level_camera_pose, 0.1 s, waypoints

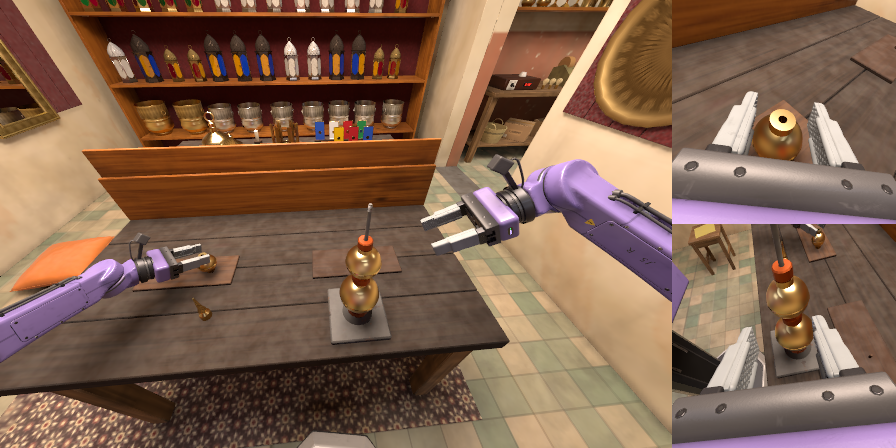R 190 302 312, -87 50 -2, -2 0 100, 57. L -421 532 463, 65 34 68, 72 0 -69, 53. Base. Head 4 41. Camera 623, 0 66 75, 100 0 0
R547576328413550498498500600057 L395633366565534568572500431053 B500500500 E500500

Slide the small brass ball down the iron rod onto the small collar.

L395633366566534567572500430013 E495500
